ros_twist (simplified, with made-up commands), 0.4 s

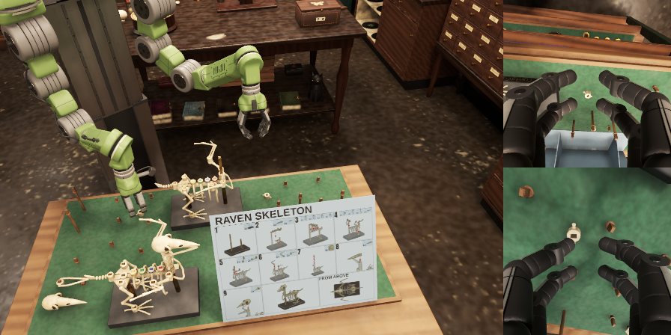R 435 -159 74, 2 -7 -100, 99 -11 3, 25, tips 19 -21 146, 18 21 147, -18 21 147, -18 -21 147. L 489 300 182, 19 -9 -98, 44 90 0, 24, tips 18 20 147, 18 -20 146, -18 -19 146, -18 19 146. Base. Camera 1314 -307 979, -59 42 -69, 61 79 -4

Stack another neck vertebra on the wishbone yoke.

right_twist: {linear: {x: -0.039, y: -0.011, z: -0.049}, angular: {x: 0.02, y: 0.04, z: -0.17}}
right_gripper: {position: 0.026}
right_thumb: {thumb_x: 0.000, thumb_y: 0.000, thumb_z: 0.000}
right_index: {index_x: 0.000, index_y: 0.000, index_z: 0.000}
right_middle: {middle_x: 0.000, middle_y: 0.000, middle_z: 0.000}
right_ring: {ring_x: 0.000, ring_y: 0.000, ring_z: 0.000}
left_twist: {linear: {x: 0.000, y: 0.000, z: 0.000}, angular: {x: 0.00, y: 0.00, z: 0.00}}
left_gripper: {position: 0.024}
left_thumb: {thumb_x: 0.000, thumb_y: 0.000, thumb_z: 0.000}
left_index: {index_x: 0.000, index_y: 0.000, index_z: 0.000}
left_middle: {middle_x: 0.000, middle_y: 0.000, middle_z: 0.000}
left_ring: {ring_x: 0.000, ring_y: 0.000, ring_z: 0.000}
cmd_vel: {linear: {x: 0.000, y: 0.000}, angular: {z: 0.000}}
